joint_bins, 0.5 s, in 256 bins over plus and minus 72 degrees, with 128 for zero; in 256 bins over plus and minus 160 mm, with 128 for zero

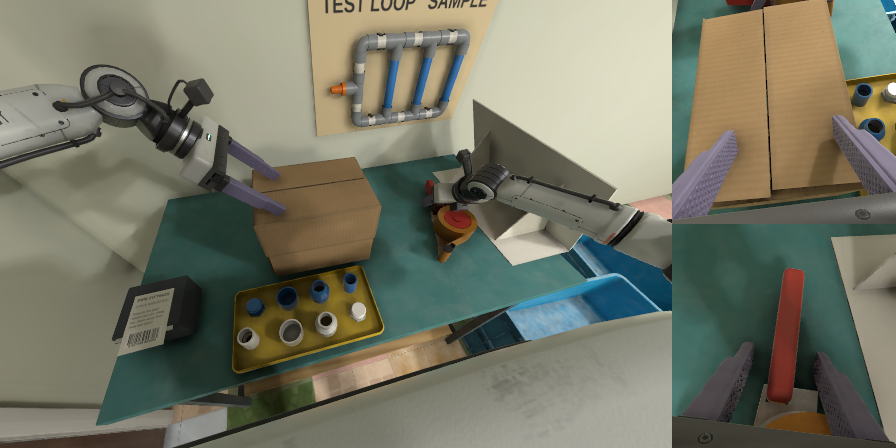R joints 41 66 -56 92 45 -52 -132, 572 -461 821, 56 -15 -82, -25 -97 0, 62. L joints 98 35 -98 86 -55 57 -49, 523 20 1021, 2 -64 -77, -100 -1 -2, 99. Torso joints 374. Base. Head -14 50. Camera 142 -19 1339, 62 -16 -77, -24 -97 0

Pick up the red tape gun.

128 128 128 128 129 128 127 0 128 128 128 128 128 128 128 198 128 128 128 128 128 128
